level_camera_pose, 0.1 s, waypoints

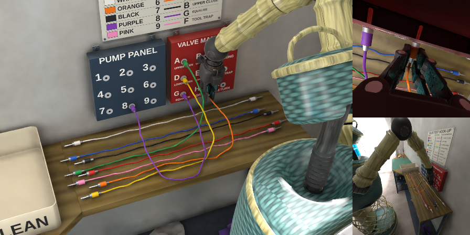R 131 1076 1434, -8 98 20, 93 0 38, 14. Base. Camera 2007, 1 64 77, 100 -1 0
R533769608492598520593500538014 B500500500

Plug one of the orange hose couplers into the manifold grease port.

R533769609491597521593500537000 B499500500
